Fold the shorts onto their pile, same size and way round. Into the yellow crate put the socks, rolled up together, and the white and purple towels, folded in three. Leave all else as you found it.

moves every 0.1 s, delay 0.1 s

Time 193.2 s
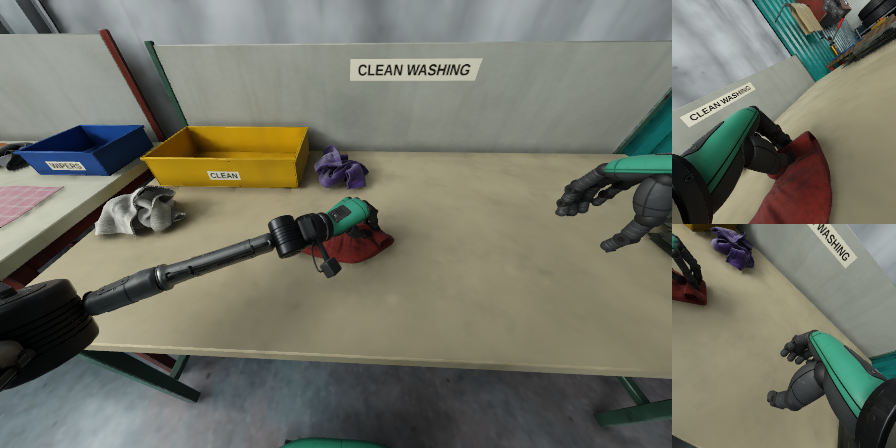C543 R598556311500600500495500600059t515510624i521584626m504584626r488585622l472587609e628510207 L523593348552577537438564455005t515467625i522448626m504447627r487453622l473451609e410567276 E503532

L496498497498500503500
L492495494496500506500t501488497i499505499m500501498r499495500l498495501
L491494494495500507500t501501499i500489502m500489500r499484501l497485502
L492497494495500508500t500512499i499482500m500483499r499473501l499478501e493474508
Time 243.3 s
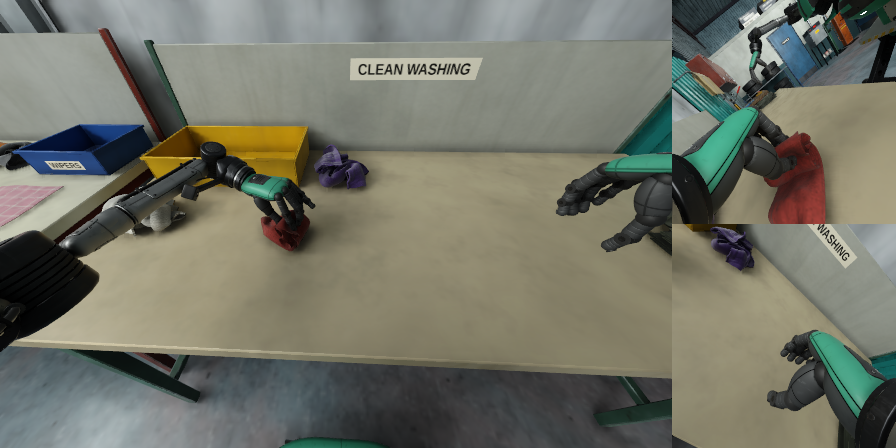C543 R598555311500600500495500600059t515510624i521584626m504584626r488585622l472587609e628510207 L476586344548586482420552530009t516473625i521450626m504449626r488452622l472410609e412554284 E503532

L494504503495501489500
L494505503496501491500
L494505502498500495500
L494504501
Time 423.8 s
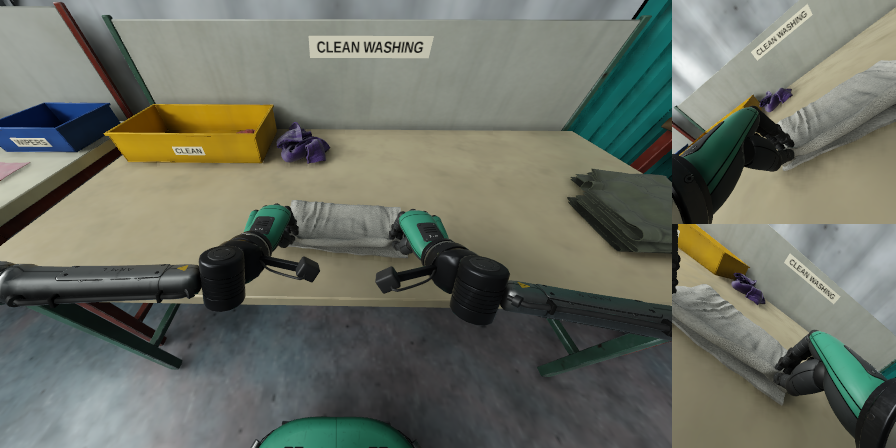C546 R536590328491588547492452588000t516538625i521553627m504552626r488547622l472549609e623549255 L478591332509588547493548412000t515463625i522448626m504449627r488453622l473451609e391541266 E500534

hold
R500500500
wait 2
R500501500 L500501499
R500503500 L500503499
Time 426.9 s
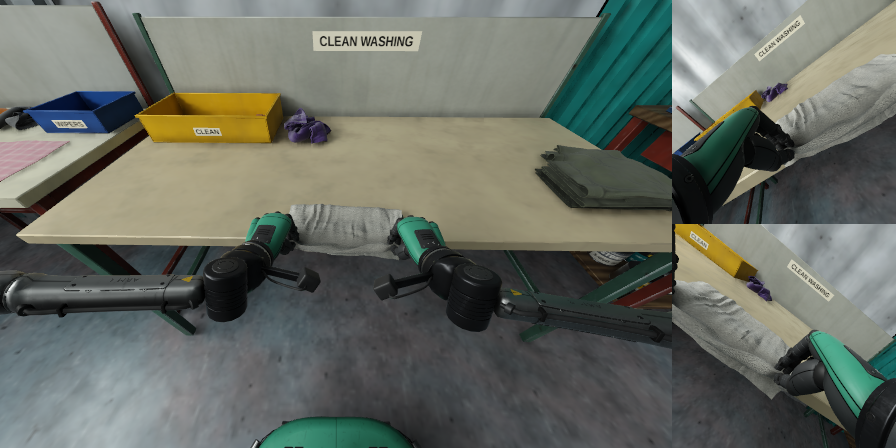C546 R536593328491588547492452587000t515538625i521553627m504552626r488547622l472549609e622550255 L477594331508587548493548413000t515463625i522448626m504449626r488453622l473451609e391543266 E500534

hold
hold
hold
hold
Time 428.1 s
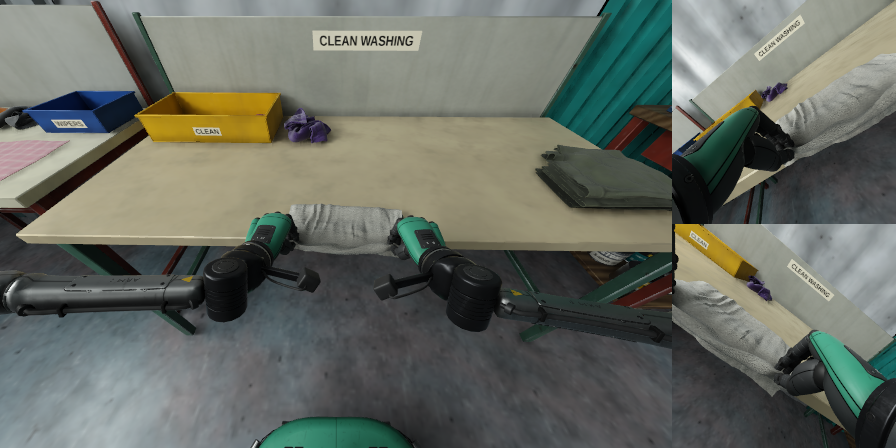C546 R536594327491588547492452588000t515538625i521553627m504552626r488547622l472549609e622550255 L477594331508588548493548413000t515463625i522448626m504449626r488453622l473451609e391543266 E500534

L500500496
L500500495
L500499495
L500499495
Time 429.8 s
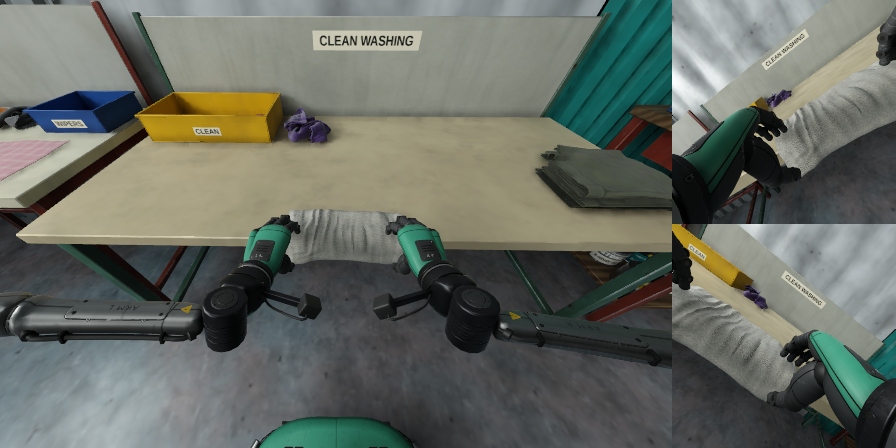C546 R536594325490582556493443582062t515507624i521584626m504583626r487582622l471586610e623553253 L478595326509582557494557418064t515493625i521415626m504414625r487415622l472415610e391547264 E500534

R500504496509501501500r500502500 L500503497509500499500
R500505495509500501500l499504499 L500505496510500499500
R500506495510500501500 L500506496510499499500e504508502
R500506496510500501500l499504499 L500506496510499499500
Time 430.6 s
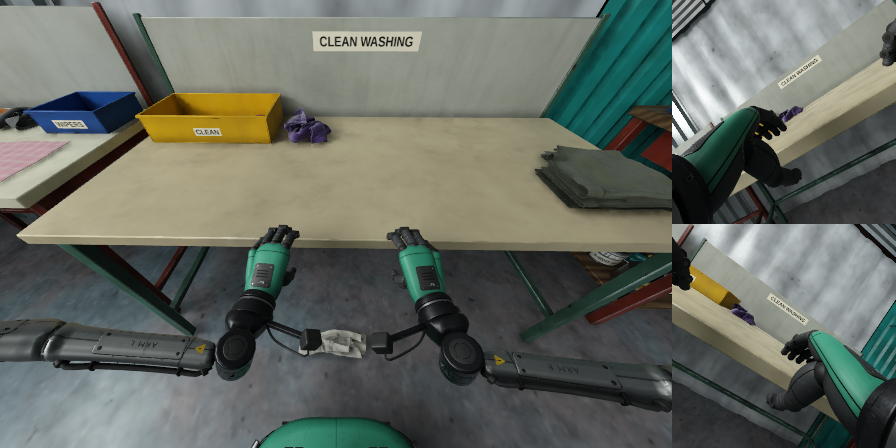C546 R536598323489565575495424565065t515507624i521587625m504586625r488587622l472590609e621559250 L478598324511565575495576435065t515493624i521413625m504413625r487413622l472411609e393554264 E500534

R500509501509500501500 L500507501509500499500
R500509502509500500500 L500508502509500499500
R500508502509500500500 L500508502509500499500
R500506502509500501500 L500506503509500499500
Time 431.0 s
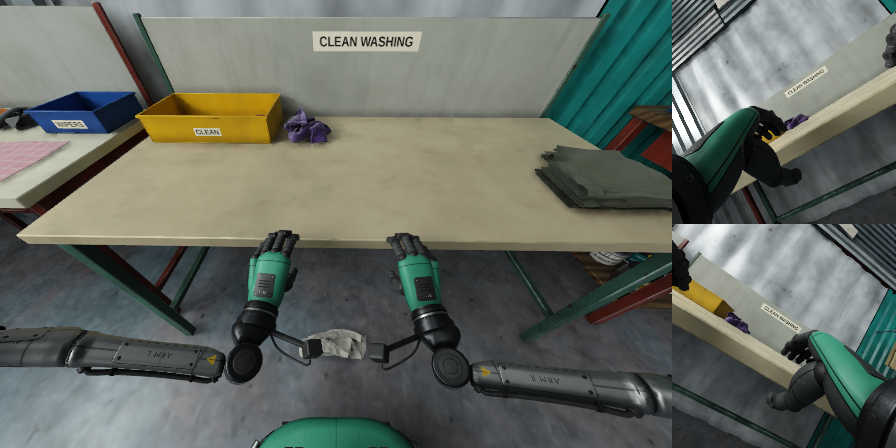C546 R536601323488555583495416555065t515507624i521587625m504586625r488587622l472590609e619563250 L478601325511554583496584446065t515493624i521413625m504413625r487413622l472411609e396559265 E500534

R500504502509500501500 L500504503509500500500
R500502503508500501500e494506506 L500502503508500500500
R500501504507500501500 L499500504507500499500e507503506
R500499505507500501500 L500499506507500499500e507503506
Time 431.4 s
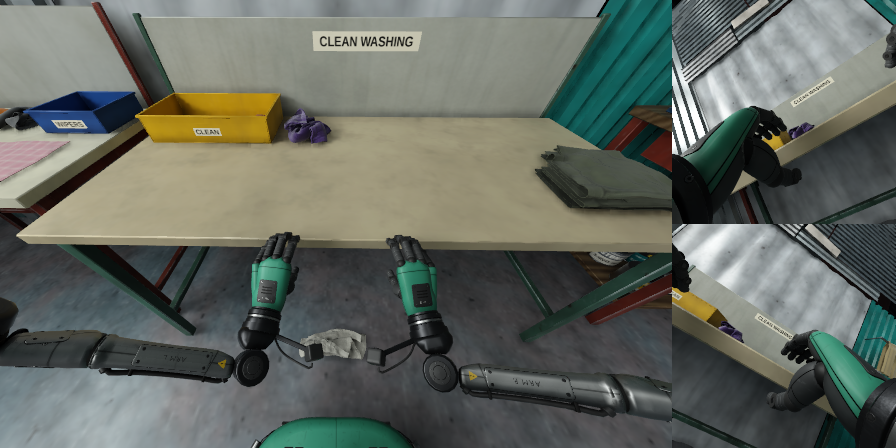C546 R536602324488544589496410544065t515507624i521587625m504586625r488587622l472590609e617567251 L478602326512544589496590456065t515493624i521413625m504413625r487413622l472411609e398562266 E500534

R500498507507500500500 L500499508507500499500
R500499509507500500500 L500500508507500499500
R500498511507500501500 L500499509507500499500
R500499512507500501500 L500499511506499500500
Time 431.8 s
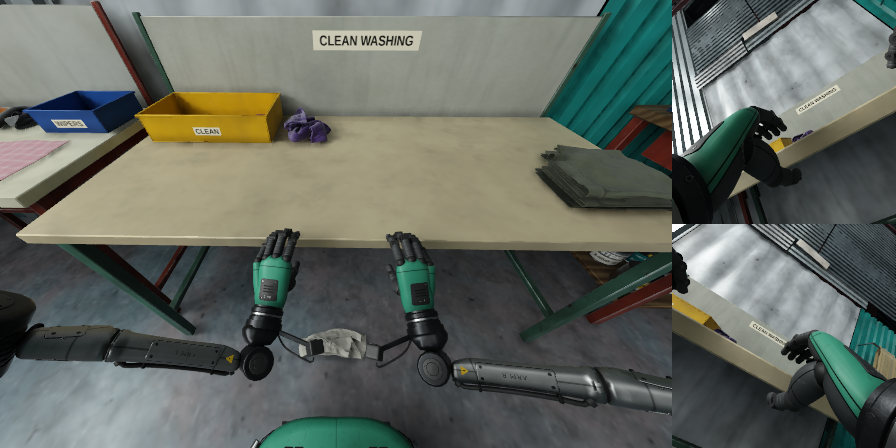C546 R536602327487535593497406535065t515507624i521587625m504586625r488587622l472590609e615568253 L478602329513534593497594466065t515493624i521413625m504413625r487413622l472411609e401563267 E500534

R500499512506500500500 L500499511506500500500
R500499507504500500500 L500499508504500500500
hold
hold
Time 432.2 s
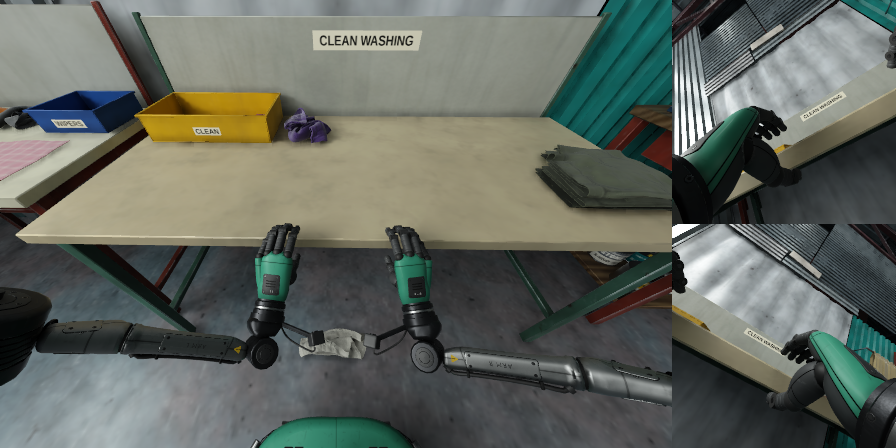C546 R536601332487527595497404527065t515507624i521587625m504586625r488587622l472590609e612570255 L478601333512527596498596473065t515493624i521413625m504413625r487413622l472411609e403564269 E500534

R500500500
R500500499t500498500i500502500m500503500r500502500l500502499 L500500499t500503500i500498500m500497500r500497500l500498500
R501500496498500500500t500492500i500507500m500508500r500508500l500506498 L498500495498500500500t500508500i500492500m500492500r500492500l500494498
R503500490495501499500t500487500i500510500m500513500r500512500l500510496 L496499489495499501500t500513500i500488500m500487500r500487500l500489495
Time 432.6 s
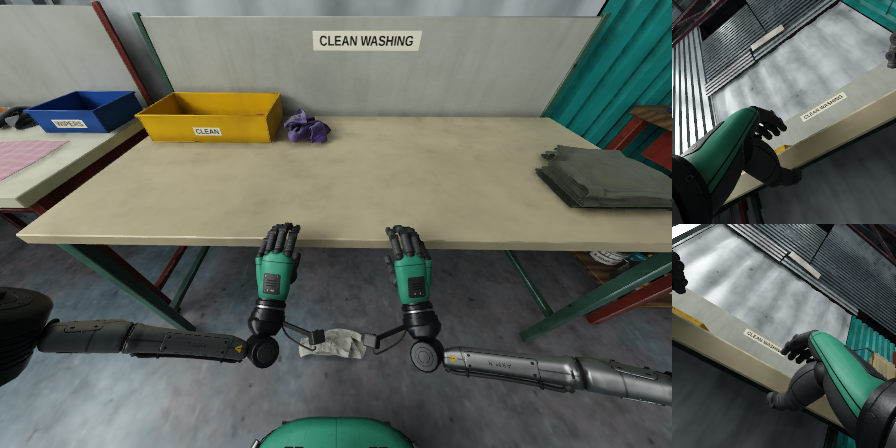C546 R536601332487527595498404527066t515507624i521588625m504587625r488588622l472590609e612570255 L478601333512527596498596473066t515494624i521412625m504413625r487412622l472410609e403564269 E500534

R506500484491501498500t500484499i500512500m500516500r500515500l500512494 L494499481492499501500t500516498i500485499m500484500r500484500l501492496
R508500479489501498500t500488499i500509500m500512500r500509500l500509495 L492500476489499502500l499490495e485491490
R509501476487501498500i500505500r500507500 L490502474487499502500i500494499l499494497e483489488
R510503476486501498500i500504499 L489503475486499502500m500498500r500498500l499493497e482488486
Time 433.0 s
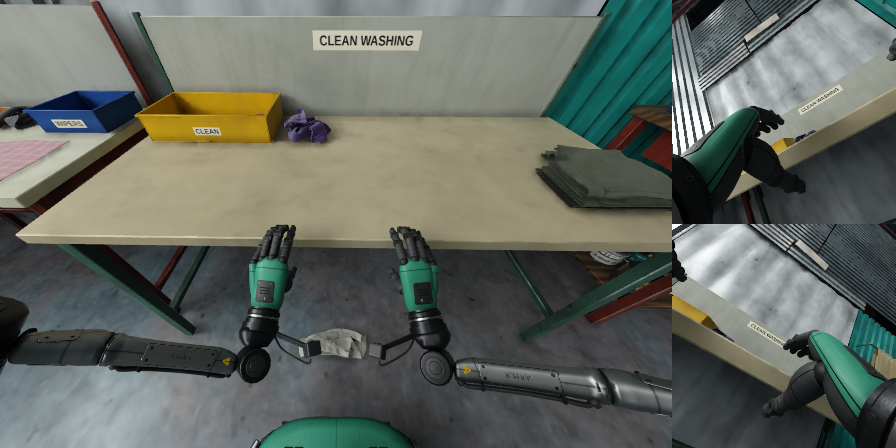C546 R538601326488537592496407537096t515490624i521602625m504604626r487603622l473600604e616567251 L476601326511537592497593463096t515510623i521396624m504396626r487395622l473402606e398562266 E500534

R511505480486500498500 L488505478485500503500t500501500
R511507484486500497500 L487506482485501503500
R512509487485498497500 L486509486486502503500
R513512488485497497500 L484512488486503503500
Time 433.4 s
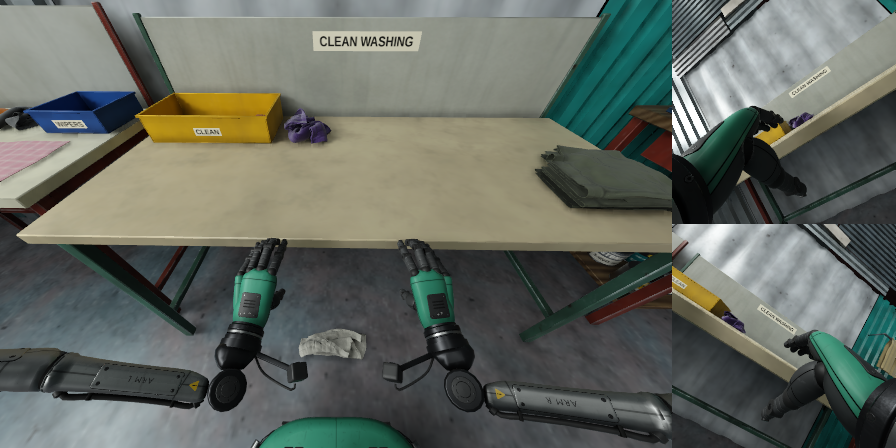C546 R542604317491555583493416554096t515488623i521605624m504606626r487607622l473601604e622561245 L471604317509555583494583445096t515512623i521394624m504394626r487393622l472397603e391557259 E500534

R514516489486496497500 L483516490486504503500
R514520490486496497500 L482519490486504503500
R514523491486496497500 L482522491486504503500
R514525492486496497500 L481525492486504503500
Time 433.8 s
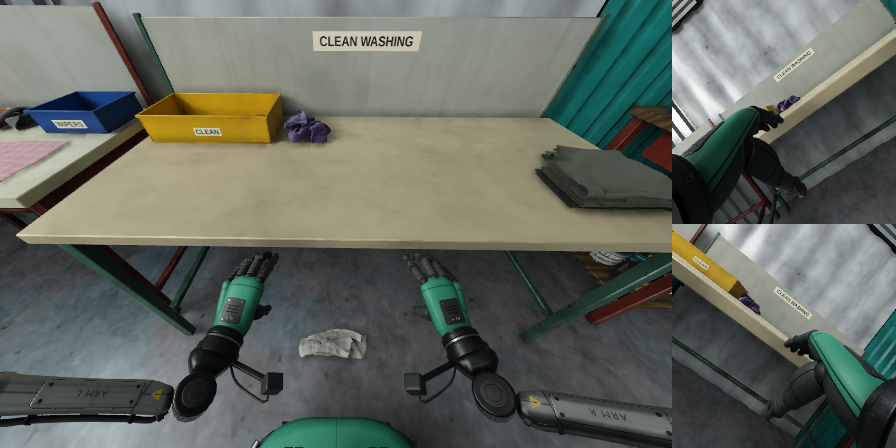C546 R548611312490571570487430570096t515488623i521606624m504606626r487607622l473601604e627553240 L465611312510571570488570430096t515512623i521394624m504394626r487393622l473397603e384551251 E500534

R514527493486496497500 L481528494486504503500
R514529494485496497500 L482529494486504503500
R513530494485496497500 L483530495485504503500
R513530495486496497500 L484531495485504503500
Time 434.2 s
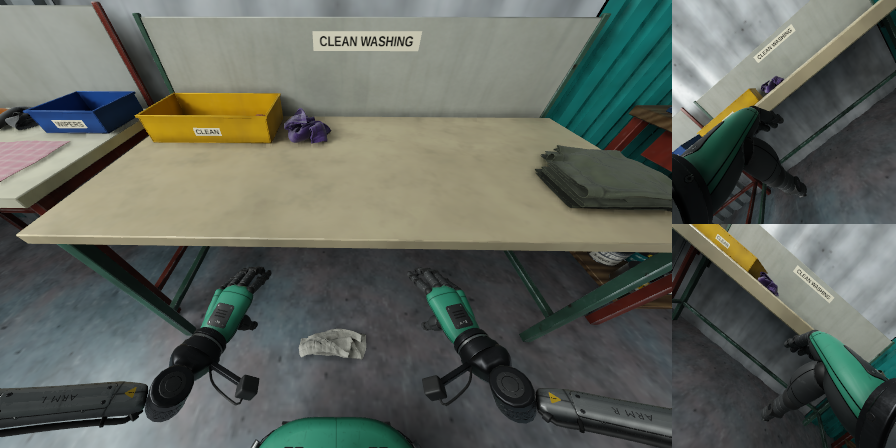C546 R553623309490584553480446582096t515488623i521606624m504606626r487607622l473601604e629549236 L457623308510584554481555418096t515512623i521394624m504394626r487393622l473397603e380547244 E500534

R512530496486496497500 L485531496486504503500
R511530497486496497500 L486530497486504503500
R509529497487496497500e499500508 L489529497487504503500
R508528497488496497500 L491528497489504503500
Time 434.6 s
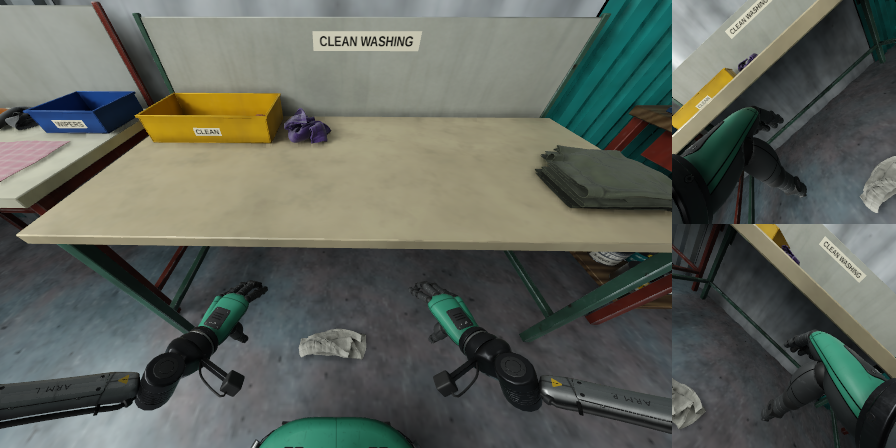C546 R558636306491593535473464589096t515488623i521606624m504606626r487607622l473601604e629548236 L451636306509593535474536410096t515512623i521394624m504394626r487393622l472397603e380546242 E500534

R508529497490496497500 L492529497490504503500
R507530497491496497500 L493530498491504503500
R506531497491496497500 L494531497491504504500e506510510
R505530498491496497500 L494531498491504504500
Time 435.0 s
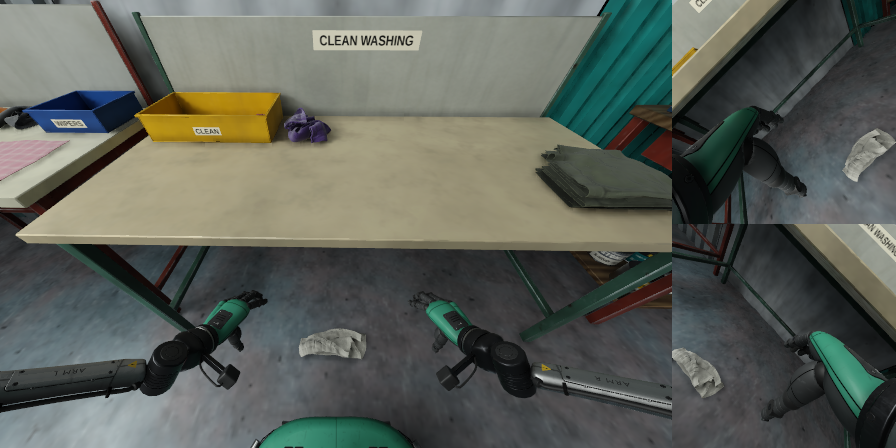C546 R562648304493598520467479592096t515488623i521606624m504606626r487607622l473601604e628550240 L447648304507598520468521408096t515512623i521394624m504394626r487393622l472397603e381547245 E500534

R505529498492497497500 L495529499492503503500
R505527499493497497500 L496526500493503503500
R503521499495498498500 L498521499495502502500
R502514500497498498500 L498515499496502502500
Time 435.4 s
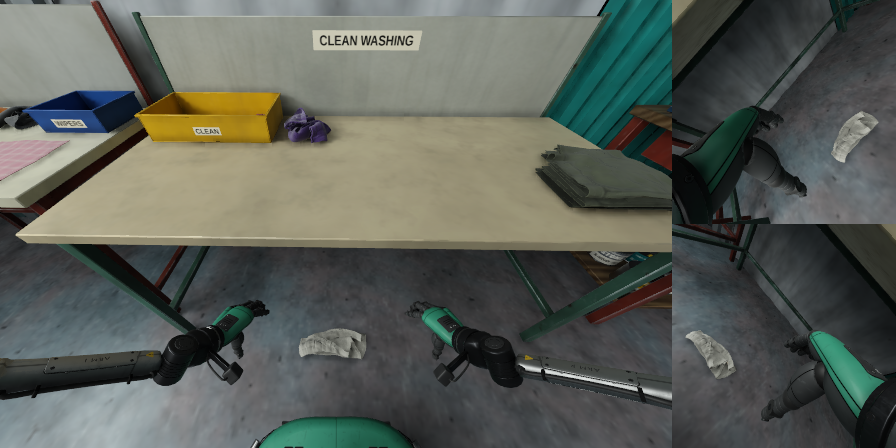C546 R564660303497600508462491592096t515488623i521606624m504606626r487607622l473601604e625554245 L445660303503600508463509407096t515512623i521394624m504394626r487393622l472397603e384551250 E500534

R501508499498499499500 L499508499
hold
L500500500
hold
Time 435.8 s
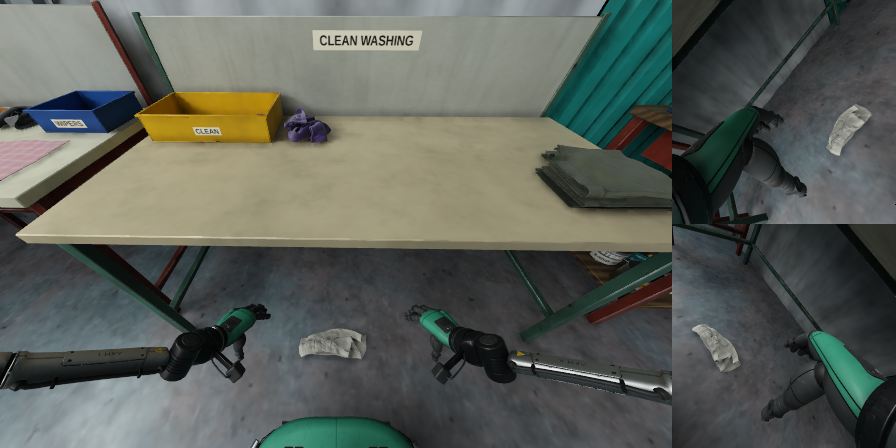C546 R564665303498600505460495592096t515488623i521606624m504606626r487607622l473601604e624556247 L444665303502600505461505408096t515512623i521394624m504394626r487393622l472397603e386553253 E500534

hold
R500503500 L500503500e499506497
R500509499e501513495 L500509499e497515491
R500517498499500500500e502523491 L500517498e495525487
R501522498e503528491 L500521499499500500500e495531487
R500526500e502532493 L500526499e495534489
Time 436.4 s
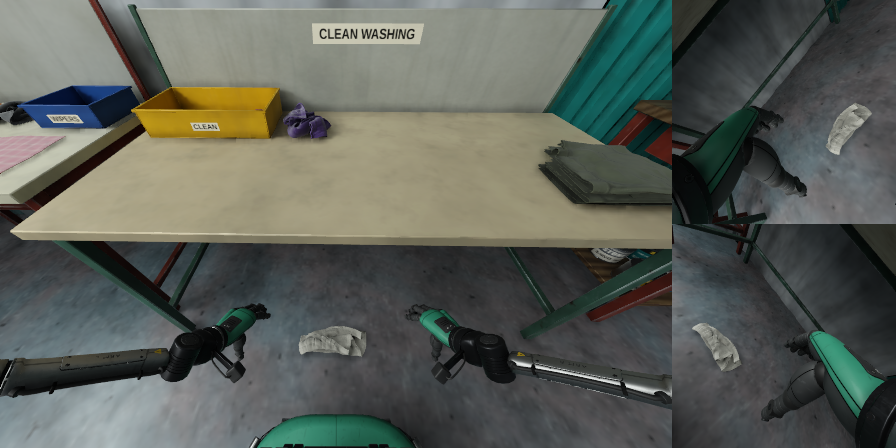C547 R564665301498600504460495592096t515488623i521606624m504606626r487607622l473601604e624557244 L444665301502600504461505408096t515512623i521394624m504394626r487393622l472397603e385555248 E500534

R500528500e502533494 L500528500e497535491
R500526500e502530496 L500526500e497531494
R500522500500501500500e503526498 L500522500e496527496
R500521500e503525499 L500521500e496526497
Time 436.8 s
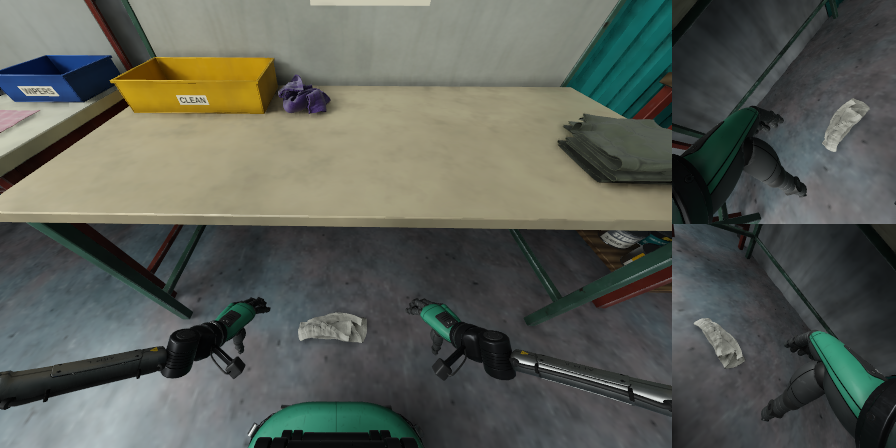C550 R564664295498600503460496592096t515488623i521606624m504606626r487607622l473601604e625558236 L444664294502600503461503408096t515512623i521394624m504394626r487393622l472397603e383556239 E500534

R500522499e503525499 L500522499e496527497
R500522499e503525499 L500522500e496526498
R500521500e504524500 L501521500500500499500e496525499
R500522500500500500500e503525501 L500522500e496526499
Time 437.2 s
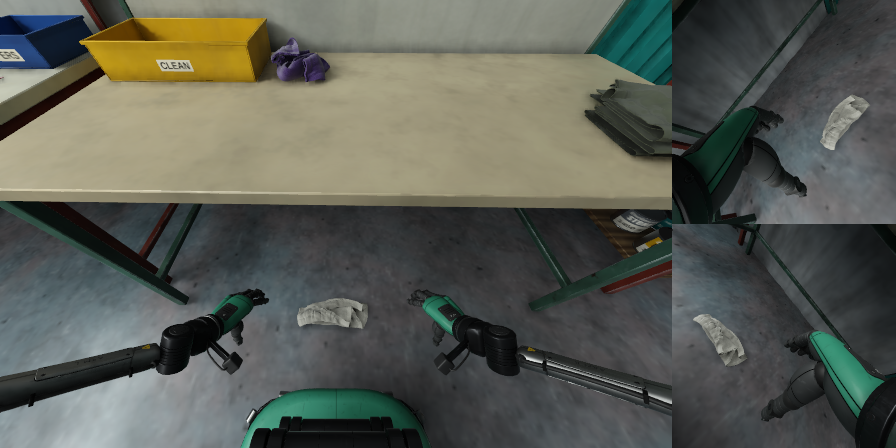C554 R565660289498600503461496592096t515488623i521606624m504606626r487607622l473601604e626555229 L444660288502600503461504408096t515512623i521394624m504394626r487393622l472397603e382554232 E500534

R500522500e503525502 L499522500e496526500
R501523500e503525502 L499523500e497526500
R500522501e503524502 L500522501e497525501
R500521501e503523502 L501521501e497524501
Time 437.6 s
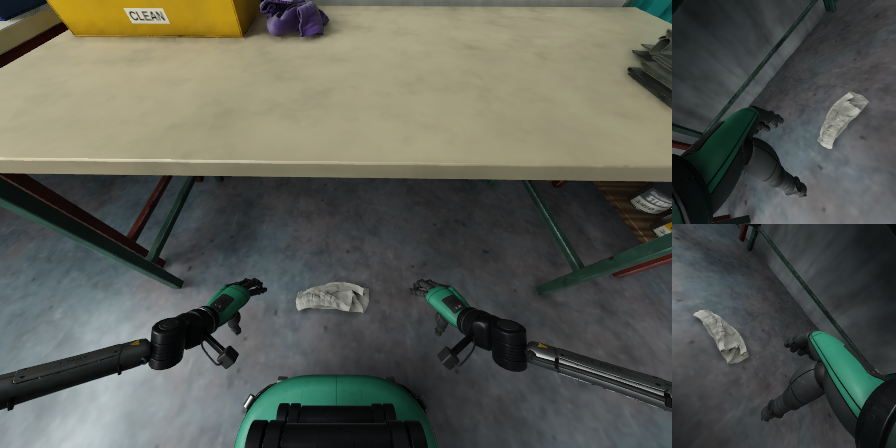C558 R565655282498600503461497592096t515488623i521606624m504606626r487607622l473601604e628551223 L444655282502600503461504408096t515512623i521394624m504394626r487393622l472397603e380550225 E500534

R500519501e503521503 L500519501e497523501
R500518501e503520503 L500518501e497521501
R500516501501500500500e503518503 L500516501501499500500e497519502
R500512501e504514504 L500511502e496516502
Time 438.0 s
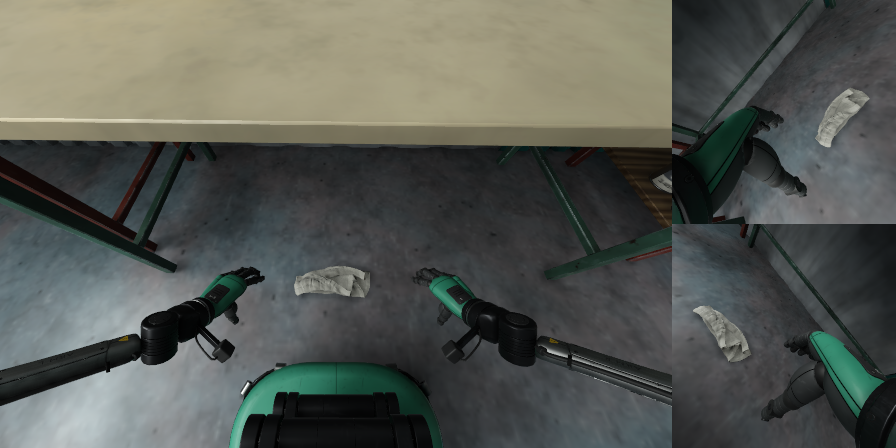C562 R565649276498600503461496592096t515488623i521606624m504606626r487607622l473601604e629545218 L445649276502600503461504408096t515512623i521394624m504394626r487393622l472397603e379545219 E500534

R500505502501500500500e504508503 L500505502501500500500e496510501
R500500502501500500500 Le498504499
L500498501501500500500
hold
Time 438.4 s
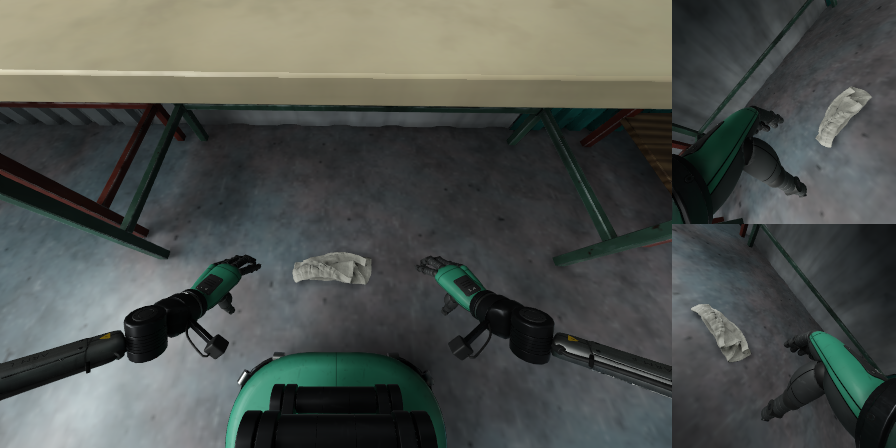C566 R564641272498600504461495592096t515488623i521606624m504606626r487607622l473601604e630538214 L445641272502600504461505408096t515512623i521394624m504394626r487393622l472397603e378539215 E500534

hold
hold
hold
hold
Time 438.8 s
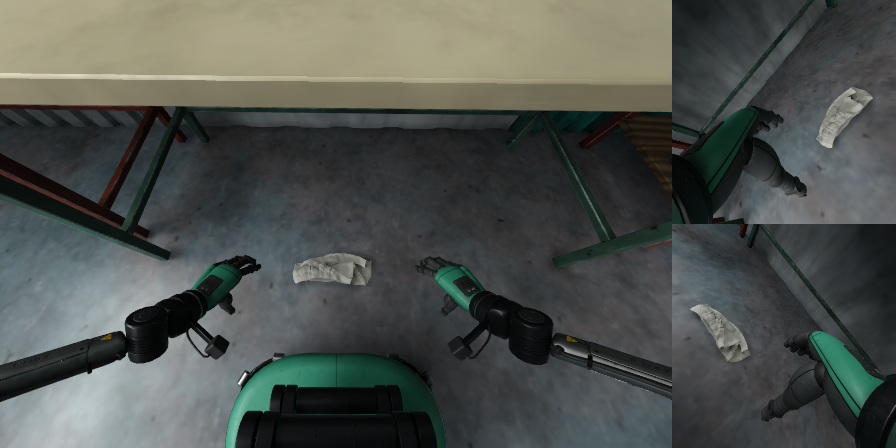C565 R565642273498600505461495592096t515488623i521606624m504606626r487607622l473601604e630539215 L445642272502600505462505408096t515512623i521394624m504394626r487393622l472397603e378540215 E500534

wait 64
L499501500t500498501i500503501l500501501
L497504498499498500500t500490502i500508502m500506500r500506500l500504502
L495508495499496500500i500508501m500512500r500512500
L491513492498493500500i500506501l500505502
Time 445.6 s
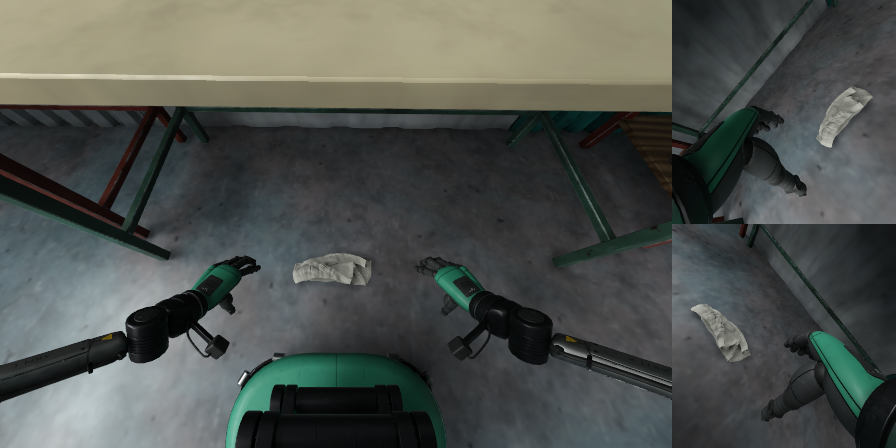C565 R565642273498600505461495592096t515488623i521606624m504606626r487607622l473601604e630539215 L444643272502600504462505407096t515510624i521397625m504395626r487395622l473398604e378540215 E500534

L488517491497491500500t500496500i500503500m500504500r500504500l500504502
L486521489496489501500t500499500i500501500r500502500
L486524488496488501500t500493501i500504500m500501500
L486525487495488501500t500500499i500502500
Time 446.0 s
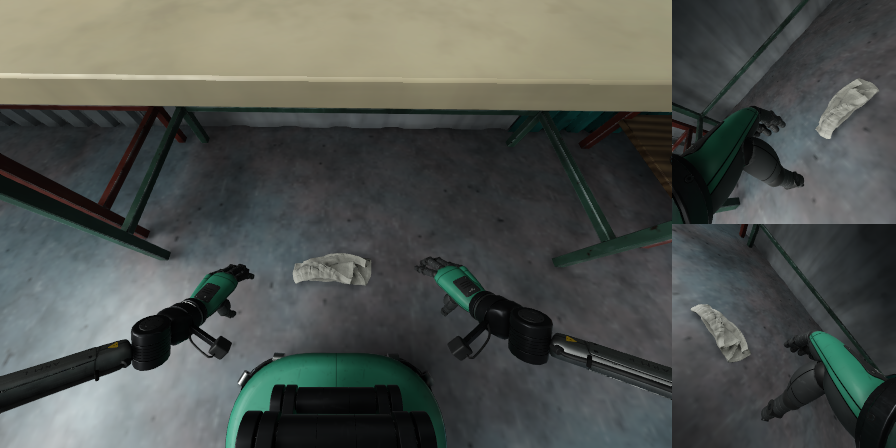C565 R565642273498600505461495592096t515488623i521606624m504606626r487607622l473601604e630539215 L440649268501600501474501404082t515501625i521404626m504404626r487404622l472404606e379543214 E500534

L486525488495488500500t500495500
L488525488495487500500t500503499l500499500
L489525488496487501500l499500500
L490526487496488501500l500501500
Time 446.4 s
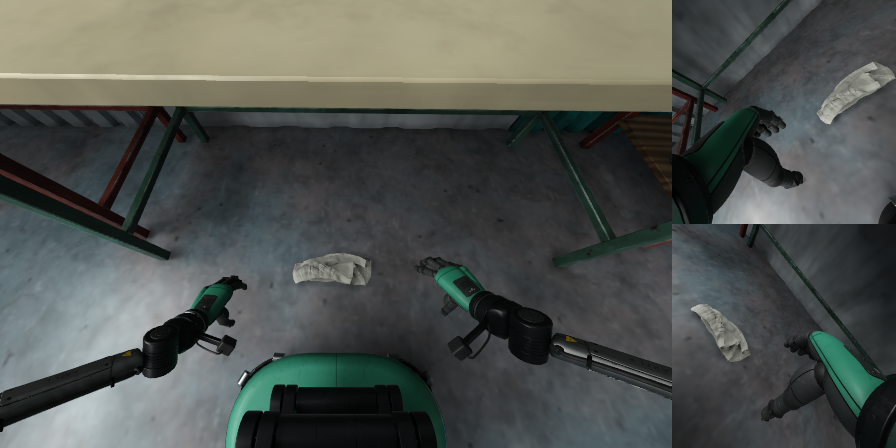C565 R565642273498600505461495592096t515488623i521606624m504606626r487607622l473601604e630539215 L434660263502600494491494401077t515498625i521406626m504406626r487405622l472404606e381548212 E500534

L491526488496488501500
L494526489496488501500l500498499
L496526488495487501500e510518498
L497526488495488500500
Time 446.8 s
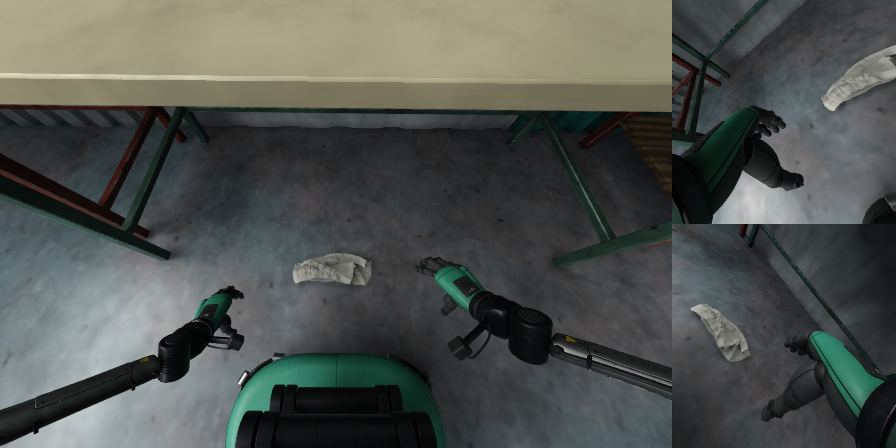C565 R565642273498600505461495592096t515488623i521606624m504606626r487607622l473601604e630539215 L431670258502599489508489401080t515501624i521406626m504406626r487405622l473408608e385556209 E500534

L498526489496490500500
L500527489496491500500
L500527489496492500500
L500527489496493500500
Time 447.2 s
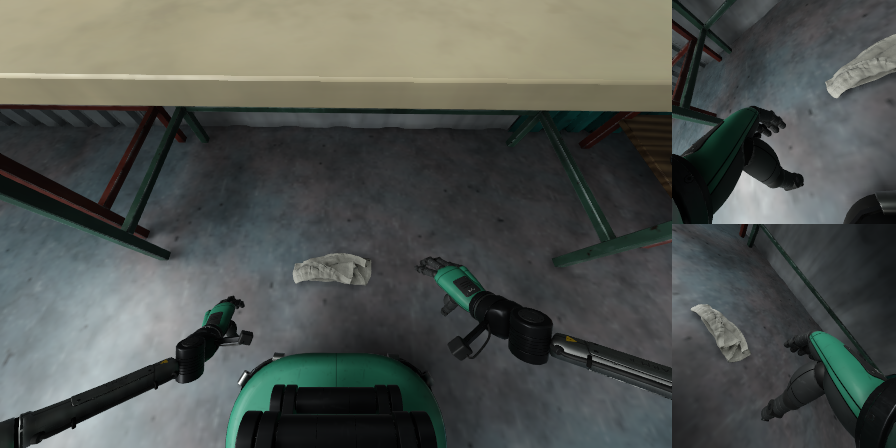C565 R565642273498600505461495592096t515488623i521606624m504606626r487607622l473601604e630539215 L430681253504598483523483404080t515501624i521406626m504406626r487405622l473407608e389563208 E500534

L500527490496493500500
L501527490496493500500
L501528490497493499500
L501528490497493499500e518517501
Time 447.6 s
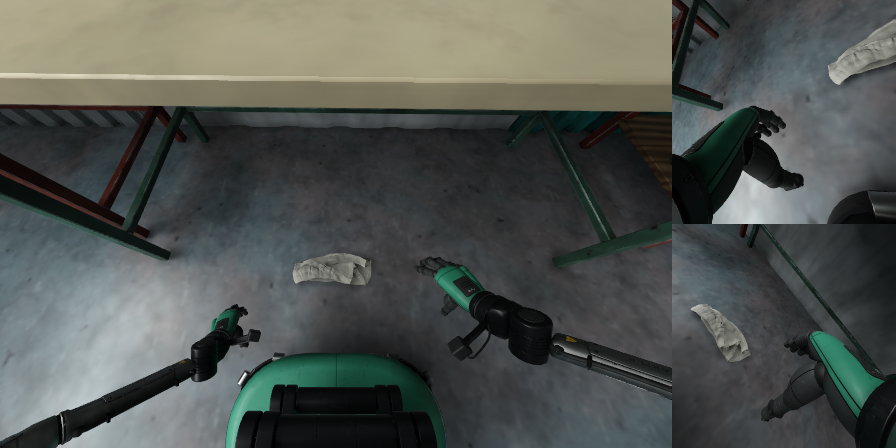C565 R565642273498600505461495592096t515488623i521606624m504606626r487607622l473601604e630539215 L430693248507597478533477408080t515501624i521406626m504406626r487405622l473407608e396571206 E500534

L501528490496493500500e519517503
L502528491496493500500e521518503
L503529489496493500500e523518502
L504526491497493499500
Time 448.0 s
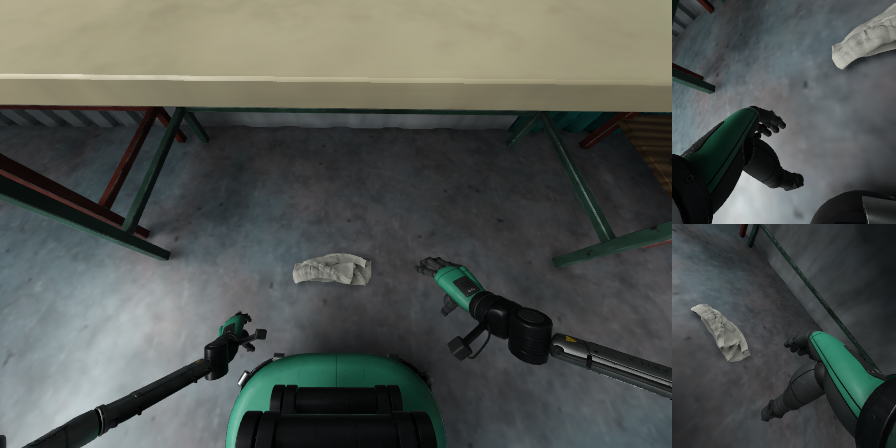C565 R565642273498600505461495592096t515488623i521606624m504606626r487607622l473601604e630539215 L431705244510596474542472414080t515501624i521406626m504406626r487405622l473407608e404578207 E500534

L504523492497494500500
L502519493497496500500
L502514496498497500500
L501507498
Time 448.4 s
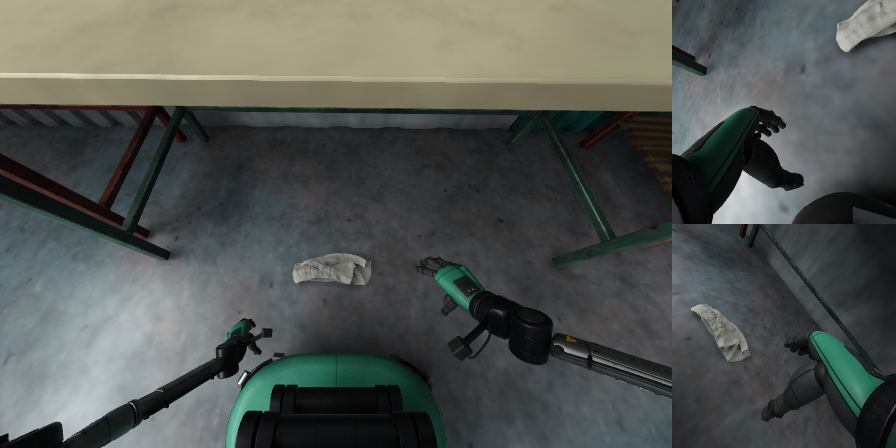C565 R565642273498600505461495592096t515488623i521606624m504606626r487607622l473601604e630539215 L432714240513595470549468419080t515501624i521406626m504406626r487405622l473407608e413584208 E500534

hold
hold
hold
B502500497
B506501487
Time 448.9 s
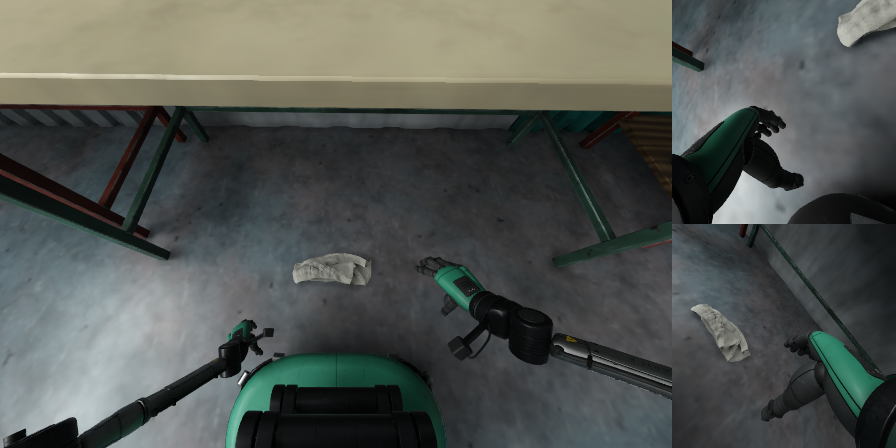C565 R565642273498600505461495592096t515488623i521606624m504606626r487607622l473601604e630539215 L432716239514594470550467420080t515501624i521406626m504406626r487405622l473407608e415585209 E500534

B513502472
B520502457
B527502445
B532502435
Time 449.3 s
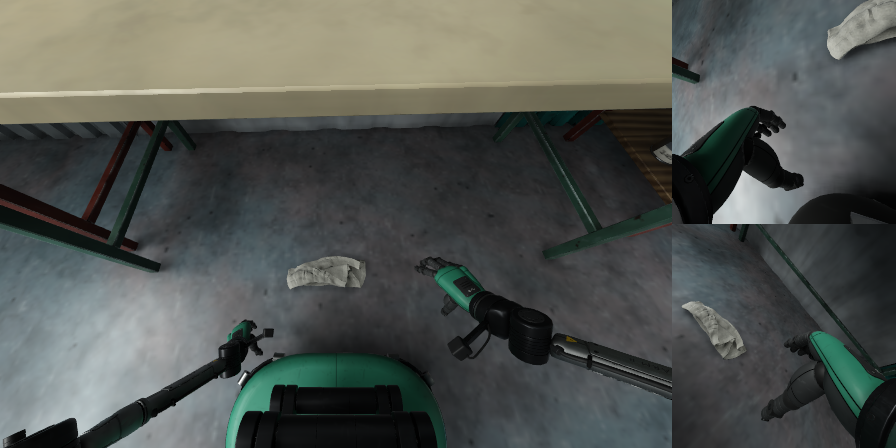C565 R565642273498600505461495592096t515488623i521606624m504606626r487607622l473601604e630539215 L433716240514594470550467420080t515501624i521406626m504406626r487405622l473407608e415585209 E500534

B535503427
B537502422
B537502421
B536502424
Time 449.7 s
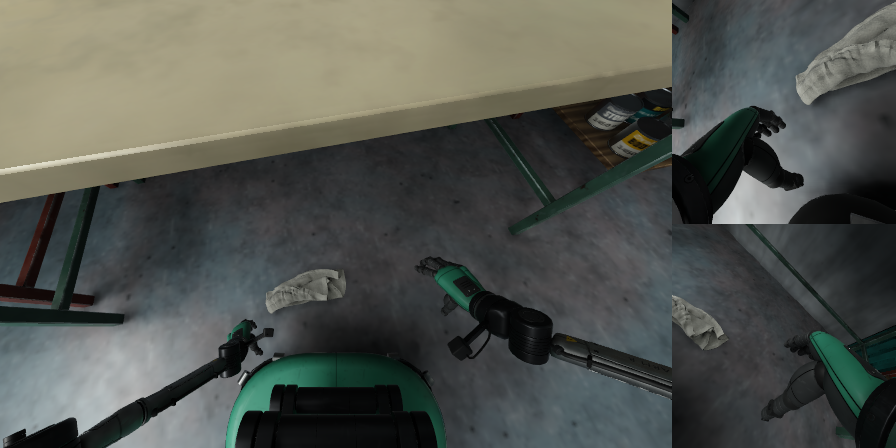C565 R565642273498600505461495592096t515488623i521606624m504606626r487607622l473601604e630539215 L433716239514594470550467420080t515501624i521406626m504406626r487405622l473407608e415585208 E500534

B533503429
B530502437
B525502448
B518502462
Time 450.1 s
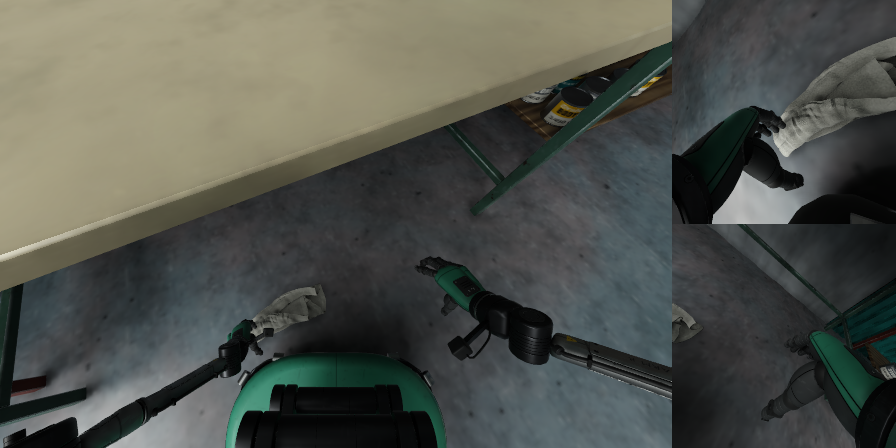C566 R565642273498600505461495592096t515488623i521606624m504606626r487607622l473601604e630539215 L433716239514594470550467420080t515501624i521406626m504406626r487405622l473407608e415585208 E500534

B511502477
hold
hold
hold
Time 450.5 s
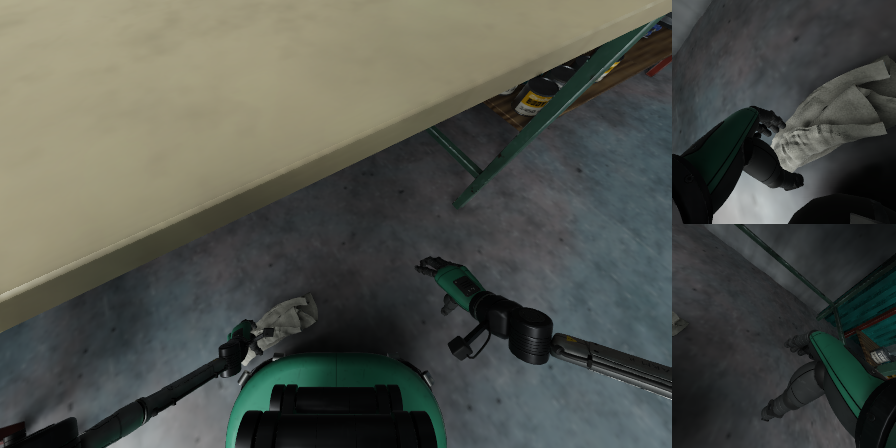C566 R565642273498600505461495592096t515488623i521606624m504606626r487607622l473601604e630539215 L433716239514594470550467420080t515501624i521406626m504406626r487405622l473407608e415585208 E500534

hold
hold
hold
Le504501492
Le509503485
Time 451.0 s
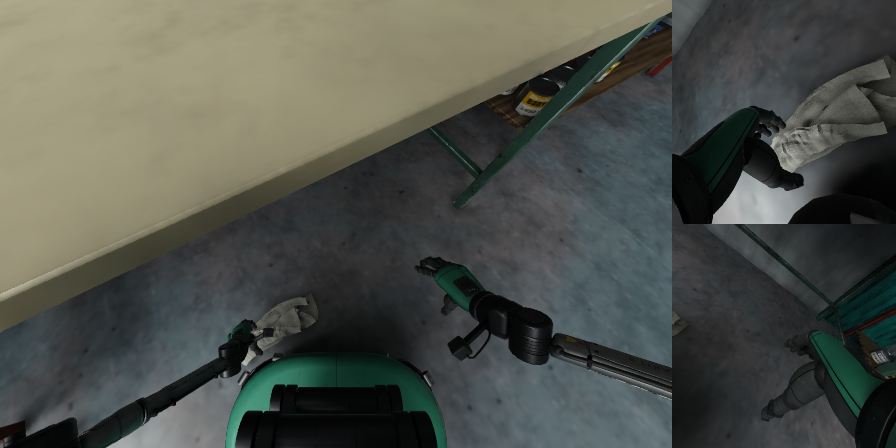C565 R565642273498600505461495592096t515488623i521606624m504606626r487607622l473601604e630539215 L432716239514594470550467420080t515501624i521406626m504406626r487405622l473407608e415585208 E500534

L500500500e511503482
L499500501e512503483
L499499501e513503484
Le514503485
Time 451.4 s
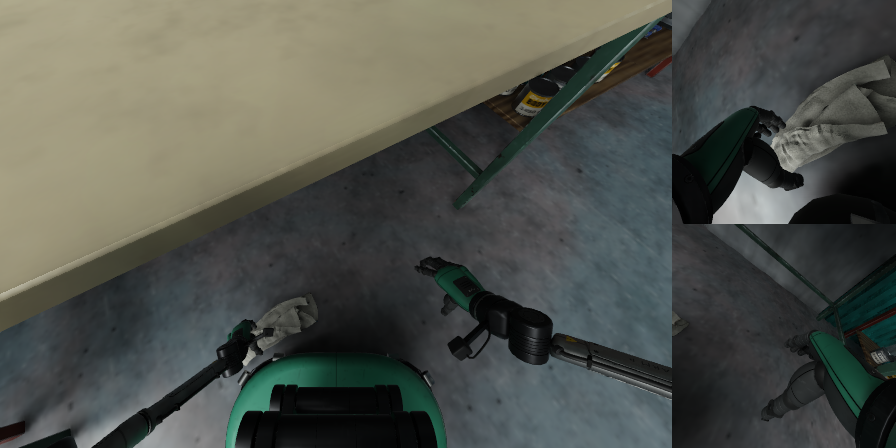C565 R564642273498600505461495592096t515488623i521606624m504606626r487607622l473601604e630539215 L433716239514594470550467420080t515501624i521406626m504406626r487405622l473407608e419586202 E500534

L499499501e516503486
Le517504487
L499501500t500496500i500503500m500504500r500504500l499501500
Le510503496
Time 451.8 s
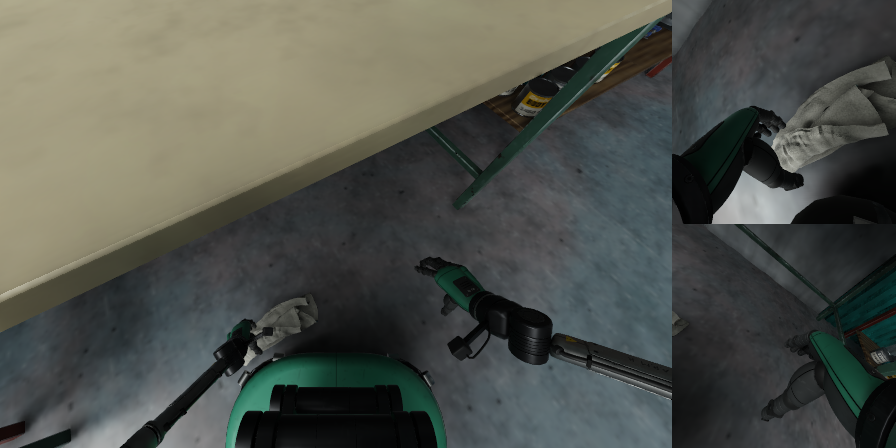C565 R565642273498600505461495592096t515488623i521606624m504606626r487607622l473601604e630539215 L433716239514594470549467420080t515501624i521406626m504406626r487405622l473407608e425588197 E500534

L499503500
L501505500t500495501
L500506501t500499500i500501500
L500506501
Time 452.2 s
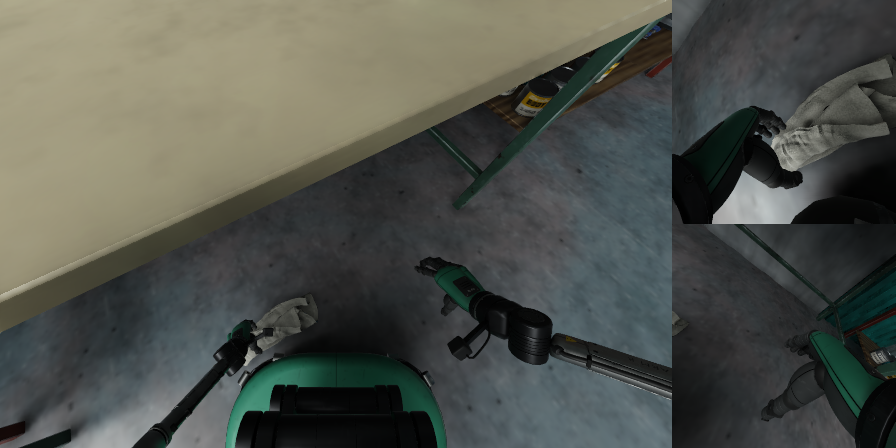C565 R565642273498600505461495592096t515488623i521606624m504606626r487607622l473601604e630539215 L432718239514594470549467420072t515496624i521409626m504410626r487409622l473411609e428589197 E500534

L500507501
L500508501t500501500
L499508501501500501500
L500507501
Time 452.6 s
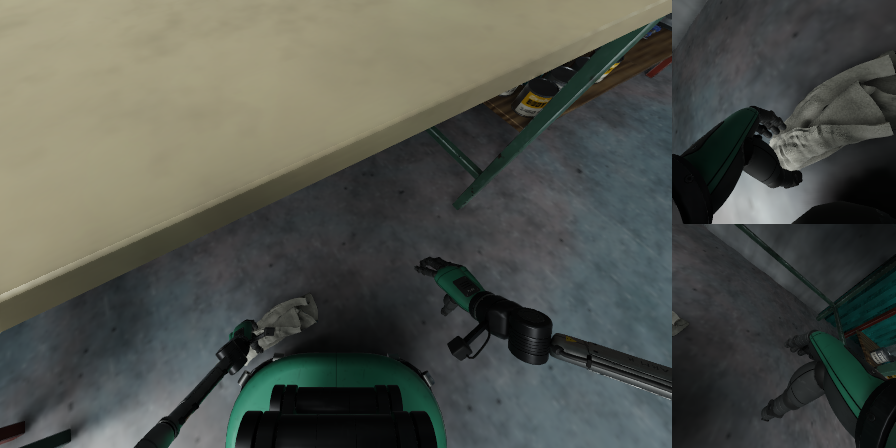C565 R565642273498600505461495592096t515488623i521606624m504606626r487607622l473601604e630539215 L432721240514594470549467420072t515496624i521410626m504410626r487409622l473411609e431590200 E500534

L500507500
L500507501
L500508501
L499508501
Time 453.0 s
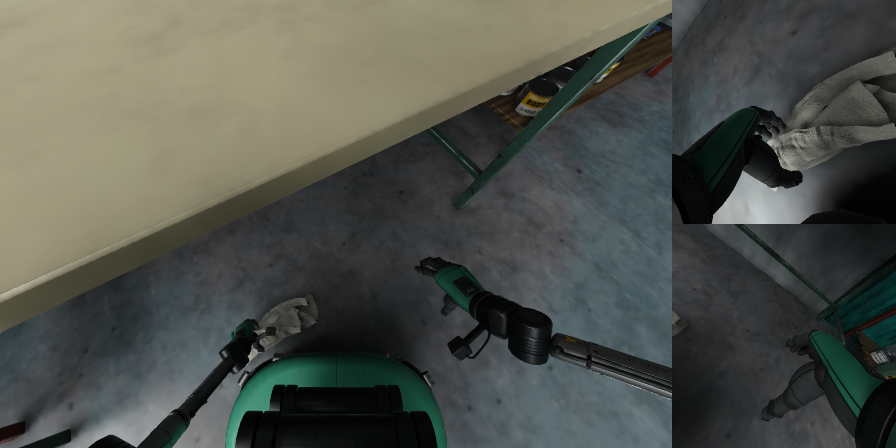C565 R565642273498600505461495592096t515488623i521606624m504606626r487607622l473601604e630539215 L432724240513595470550468419072t515497624i521410626m504410626r487409622l473411609e435592204 E500534

L499507501
L499507501
L499507501
L499507501500500501500
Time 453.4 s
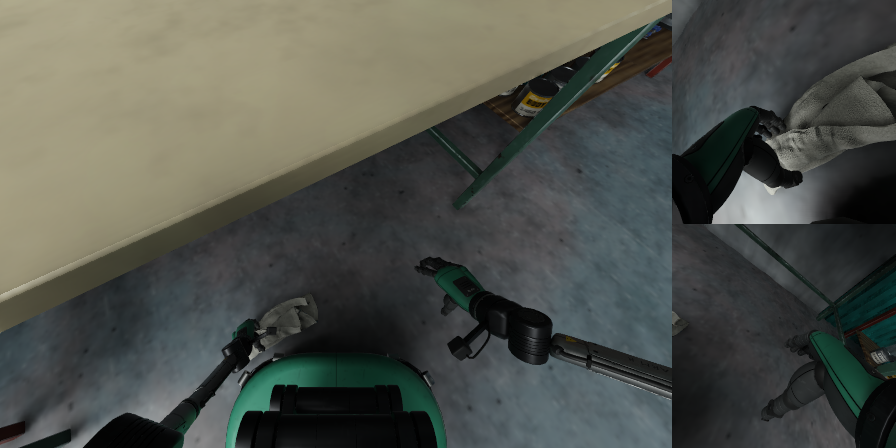C565 R565642273498600505461495592096t515488623i521606624m504606626r487607622l473601604e630539215 L432727240514595470550468419072t515497624i521410626m504410626r487409622l473411609e439593210 E500534

L500505500e507501525
L502504499500500500500e507499527
L501500500e506497523
Li501499499e503499510
